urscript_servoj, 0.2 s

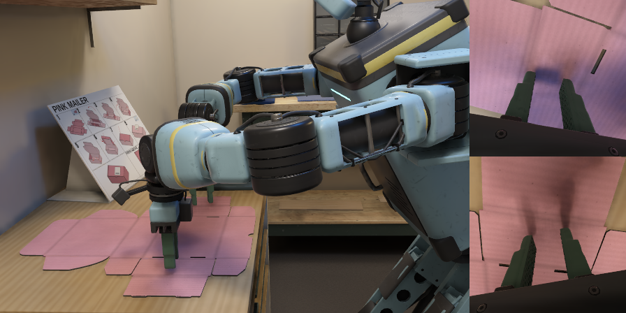R joints 113 34 -95 105 -96 84 -32, 483 -134 30, -1 0 -100, -97 -23 1, 30. L joints 114 37 -96 95 -94 82 -126, 536 188 27, 1 0 -100, -7 -100 0, 30. Torso joints 391. Base. Camera 435 1101 457, -3 -97 -25, -100 4 -4
servoj([1.9711, 0.5887, -1.6504, 1.8239, -1.6695, 1.4721, -0.5633]) # right
rq_move(185) # right
servoj([1.9941, 0.6477, -1.6778, 1.6543, -1.6427, 1.4295, -2.1931]) # left
rq_move(186) # left
set_torso([0.391])
set_base([0.000, 0.000, 0.0000])

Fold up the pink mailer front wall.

servoj([1.9583, 0.5880, -1.6566, 1.8201, -1.6839, 1.4607, -0.5648]) # right
servoj([1.9832, 0.6474, -1.6818, 1.6518, -1.6534, 1.4182, -2.1933]) # left
